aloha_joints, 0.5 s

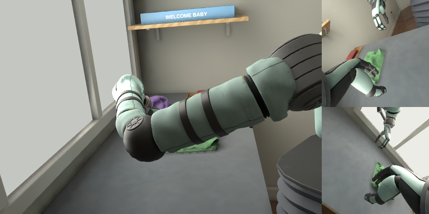R joints 39 30 -43 131 65 -113 74, 381 -37 906, 0 0 -100, 82 57 0, 36, tips 12 15 104, 18 63 105, 3 64 106. L joints 54 48 -37 81 119 -89 -27, 538 189 901, -1 0 -100, -13 99 0, 36, tips 13 -15 105, 18 -64 105, 3 -64 105. Torso joints 251. Base. Camera -151 699 1290, 75 -57 -32, -63 -77 -9
[0.935, 0.836, -0.638, 1.407, 2.073, -1.559, -0.469, 0.45, 0.013, -0.015, 0.105, 0.018, -0.064, 0.105, 0.003, -0.064, 0.105, 0.676, 0.519, -0.752, 2.290, 1.140, -1.980, 1.292, 0.44, 0.012, 0.015, 0.104, 0.018, 0.063, 0.105, 0.003, 0.064, 0.106, 0.251, 0.000, 0.000, 0.000]

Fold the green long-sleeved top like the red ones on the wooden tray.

[0.953, 0.784, -0.653, 1.393, 1.940, -1.444, -0.358, 0.46, 0.013, -0.015, 0.105, 0.018, -0.064, 0.105, 0.003, -0.065, 0.105, 0.718, 0.365, -0.785, 2.155, 1.008, -2.174, 1.608, 0.45, 0.012, 0.015, 0.104, 0.018, 0.064, 0.105, 0.003, 0.065, 0.106, 0.251, 0.000, 0.000, 0.000]
